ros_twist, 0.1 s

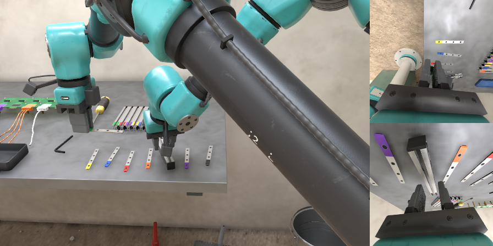R 725 65 39, 39 -15 -91, 34 94 -1, 31. L 761 256 130, 0 0 -100, 68 -74 0, 9. Camera 38 476 463, 74 -52 -42, -59 -81 -4

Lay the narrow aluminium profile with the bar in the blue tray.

right_twist: {linear: {x: 0.023, y: -0.007, z: -0.042}, angular: {x: 0.00, y: 0.00, z: 0.00}}
right_gripper: {position: 0.031}
left_twist: {linear: {x: 0.000, y: -0.001, z: 0.000}, angular: {x: 0.00, y: 0.00, z: 0.00}}
left_gripper: {position: 0.000}
